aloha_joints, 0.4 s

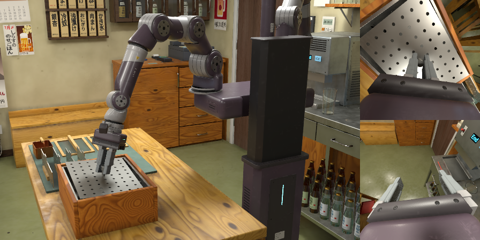R joints 59 3 22 132 122 46 6, 370 -446 1181, 84 -22 -50, -11 -96 24, 94. L joints 109 35 38 78 -22 9 -133, -111 653 954, -17 32 -93, 72 68 10, 17. Torso joints 819. Base. Camera -1310 958 1464, 87 -42 -28, -43 -90 0
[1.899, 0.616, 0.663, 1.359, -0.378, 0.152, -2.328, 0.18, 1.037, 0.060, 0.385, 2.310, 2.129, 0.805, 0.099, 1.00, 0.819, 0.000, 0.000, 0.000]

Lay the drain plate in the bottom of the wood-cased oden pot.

[1.905, 0.623, 0.712, 1.320, -0.426, 0.134, -2.285, 0.00, 1.037, 0.061, 0.385, 2.309, 2.129, 0.805, 0.098, 1.00, 0.819, 0.000, 0.000, 0.000]
